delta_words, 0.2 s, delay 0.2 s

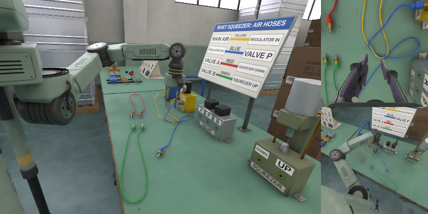R 66 287 732, -4 100 -1, 97 4 24, 30. Base. Camera 382, 2 38 92, 100 -4 0

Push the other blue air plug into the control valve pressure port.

R left 12 near 68 ccw 49 tipright 1 B500500500
